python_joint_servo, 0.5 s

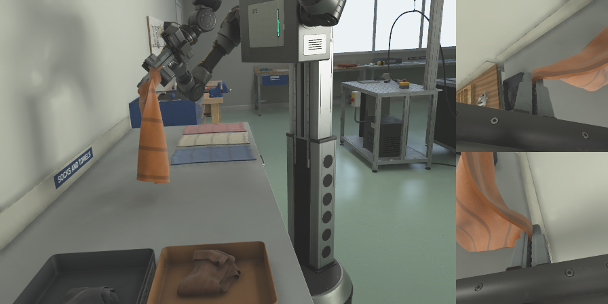R joints 37 12 -31 111 -40 -72 6, 642 -61 1200, 83 29 -48, 56 -40 73, 3. L joints 119 11 -126 109 -56 -34 114, 652 108 1271, 79 -4 -61, -59 -33 -74, 3. Torso joints 940. Base. Camera 1126 1220 1321, -52 -81 -27, -83 55 -5
right.servo_j([0.642, 0.202, -0.537, 1.932, -0.699, -1.251, 0.113])
right.gripper.move(0.003)
left.servo_j([2.081, 0.192, -2.191, 1.907, -0.972, -0.597, 1.982])
left.gripper.move(0.003)
torso.move(0.940)
base.move(0.000, 0.000, 0.000)

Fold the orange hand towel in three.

right.servo_j([0.777, 0.161, -0.312, 1.898, -1.441, -1.167, 0.387])
right.gripper.move(0.000)
left.servo_j([1.990, 0.373, -2.163, 1.964, -0.668, -0.711, 1.427])
left.gripper.move(0.000)
